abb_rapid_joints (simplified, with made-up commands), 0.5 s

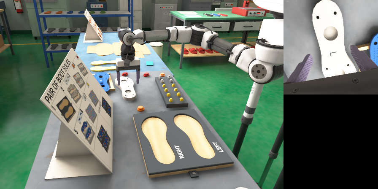R joints 68 101 -92 80 -79 90 -82, 764 -277 53, 0 0 -100, 100 6 0, 85. Torso joints 574. Base. Camera 875 689 510, -16 -86 -48, -98 18 2
MoveAbsJ [68.0,100.6,-92.0,79.7,-79.2,90.1,-82.1], v10, fine, tool0;
g_MoveTo 84.9;
Set_torso [573.9];
Set_base [0.0,0.0,0.0];

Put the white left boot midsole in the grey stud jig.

MoveAbsJ [67.8,98.9,-93.4,79.3,-80.7,88.4,-82.5], v50, fine, tool0;
Set_base [-0.1,-0.1,0.0];
